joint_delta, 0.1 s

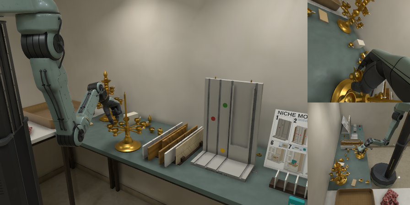R joints -71 8 111 -16 -83 -2, 302 481 950, 24 -12 -96, 42 91 -1, 30, tips 19 22 149, 19 90 150, 8 53 82, -13 49 74. Torso joints 728. Base. Camera 326 -950 1484, 15 95 -29, 99 -16 -3

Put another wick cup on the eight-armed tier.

R500500500500500500501t500500500i500500500m499499506r500500505 B500500500
